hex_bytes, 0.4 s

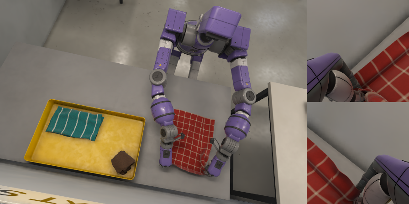R 190 1057 45, -1 98 -21, -6 -21 -98, 0, tips 9 37 123, 18 48 124, 6 44 66, -10 41 59. L 424 1056 5, -9 98 -18, 42 20 89, 0, tips 15 -40 125, 16 -54 126, 7 -44 66, -10 -42 58. Base. Camera 1882, 11 93 36, 99 -12 0

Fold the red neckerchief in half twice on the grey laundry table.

7F1860805770801802BAD80876980D7F88877F68007F38408017F28337D77AD8088888027F1BBA7FC8AC7F97F276B7FD8017FA81E80181983C800800800
